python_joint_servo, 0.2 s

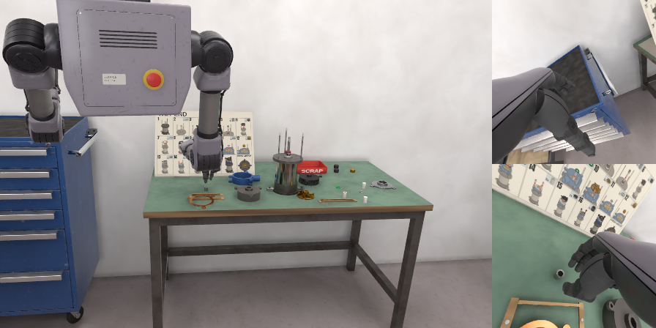R joints 13 2 72 -19 -54 38, 552 -338 65, 0 0 -100, 86 -51 0, 29, tips 15 25 124, 22 69 125, 5 68 125, -11 40 66, -27 37 60. L joints 39 3 105 3 -108 1, 590 285 413, 0 0 -100, -100 0 0, 96, tips 15 12 123, 26 -105 124, 5 -106 125, -16 -106 122, -40 -102 103. Torso joints 518. Base. Camera -1033 46 653, 90 -32 -30, -32 -95 4
right.servo_j([0.230, 0.038, 1.259, -0.338, -0.946, 0.655])
right.gripper.move(0.029)
right.move_thumb(0.015, 0.025, 0.124)
right.move_index(0.022, 0.069, 0.125)
right.move_middle(0.005, 0.068, 0.125)
right.move_ring(-0.011, 0.040, 0.066)
right.move_little(-0.027, 0.037, 0.060)
left.servo_j([0.684, 0.050, 1.838, 0.052, -1.877, 0.014])
left.gripper.move(0.096)
left.move_thumb(0.015, 0.012, 0.123)
left.move_index(0.026, -0.105, 0.124)
left.move_middle(0.005, -0.106, 0.125)
left.move_ring(-0.016, -0.106, 0.122)
left.move_little(-0.040, -0.102, 0.103)
torso.move(0.518)
base.move(0.000, 0.000, 0.000)

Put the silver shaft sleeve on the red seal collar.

right.servo_j([0.280, 0.032, 1.111, -0.371, -0.853, 0.700])
right.move_middle(0.005, 0.069, 0.125)
right.move_little(-0.027, 0.037, 0.059)
